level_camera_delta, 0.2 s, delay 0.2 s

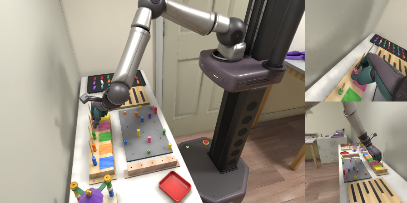R -251 559 615, -30 94 -17, -48 0 88, 1, tips 16 36 124, 16 59 125, 7 45 64, -10 42 58, -21 41 52. Base. Camera 611, -1 59 81, 100 1 0

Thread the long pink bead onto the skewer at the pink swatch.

R500500500500500500508t500494499i500506499r500500500l500500500 B500500500
